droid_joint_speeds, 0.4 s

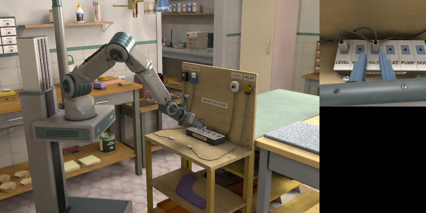R joints 37 55 38 116 -62 -20 -8, 629 81 71, 57 59 -58, 76 -65 8, 21. Torso joints 443. Base. Camera 710 -1479 615, -16 95 -27, 99 16 -2

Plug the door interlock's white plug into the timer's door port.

[-0.31, -0.51, -0.24, 0.20, -0.15, 0.52, -0.37, 0.81, 0.000, 0.000, 0.000, 0.000]
